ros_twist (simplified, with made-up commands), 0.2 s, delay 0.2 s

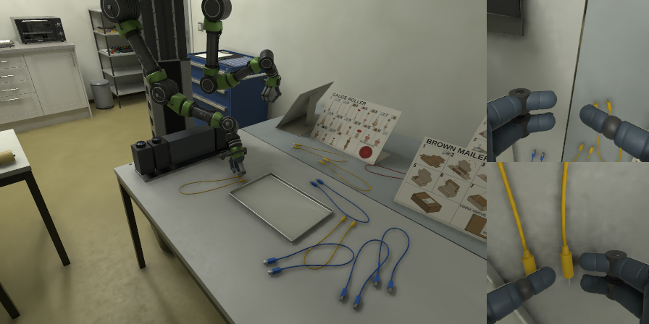R 530 102 739, 0 7 -100, -100 9 0, 21, tips 0 -20 129, 12 18 130, -12 18 130. L 289 439 962, 9 -13 -99, -18 97 -14, 21, tips 0 20 129, 12 -18 130, -12 -18 130. Base. Camera 1502 -461 1479, -73 45 -51, 50 86 3

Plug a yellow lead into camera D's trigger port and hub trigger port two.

right_twist: {linear: {x: -0.003, y: 0.001, z: 0.000}, angular: {x: 0.00, y: 0.00, z: 0.00}}
right_gripper: {position: 0.021}
right_thumb: {thumb_x: 0.000, thumb_y: 0.000, thumb_z: 0.000}
right_index: {index_x: 0.000, index_y: 0.000, index_z: 0.000}
right_middle: {middle_x: 0.000, middle_y: 0.000, middle_z: 0.000}
left_twist: {linear: {x: 0.000, y: 0.000, z: 0.000}, angular: {x: 0.00, y: 0.00, z: 0.00}}
left_gripper: {position: 0.021}
left_thumb: {thumb_x: 0.000, thumb_y: 0.000, thumb_z: 0.000}
left_index: {index_x: 0.000, index_y: 0.000, index_z: 0.000}
left_middle: {middle_x: 0.000, middle_y: 0.000, middle_z: 0.000}
cmd_vel: {linear: {x: 0.000, y: 0.000}, angular: {z: 0.00}}
